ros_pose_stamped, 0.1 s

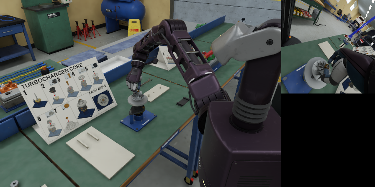R 329 -501 175, 0 0 -100, 33 94 0, 10, tips 15 23 90, 15 56 92, 5 37 62, -8 34 55, -18 32 50. Base. Camera 252 360 716, 6 -84 -54, -100 -5 -3
pose: {position: {x: 0.3287, y: -0.5013, z: 0.1750}, orientation: {x: -0.169, y: -0.986, z: 0.000, w: 0.001}}
gripper: {position: 0.0105}
thumb: {thumb_x: 0.0145, thumb_y: 0.0233, thumb_z: 0.0900}
index: {index_x: 0.0146, index_y: 0.0560, index_z: 0.0916}
middle: {middle_x: 0.0050, middle_y: 0.0367, middle_z: 0.0624}
ring: {ring_x: -0.0080, ring_y: 0.0335, ring_z: 0.0554}
little: {little_x: -0.0177, little_y: 0.0325, little_z: 0.0498}
base: {forward: 0.0000, left: 0.0000, turn_left: 0.000}

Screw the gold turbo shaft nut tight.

pose: {position: {x: 0.3291, y: -0.5012, z: 0.1750}, orientation: {x: -0.171, y: -0.985, z: 0.000, w: 0.001}}
gripper: {position: 0.0094}
thumb: {thumb_x: 0.0145, thumb_y: 0.0258, thumb_z: 0.0900}
index: {index_x: 0.0146, index_y: 0.0534, index_z: 0.0916}
middle: {middle_x: 0.0050, middle_y: 0.0368, middle_z: 0.0626}
little: {little_x: -0.0175, little_y: 0.0325, little_z: 0.0499}
base: {forward: 0.0000, left: 0.0001, turn_left: 0.000}
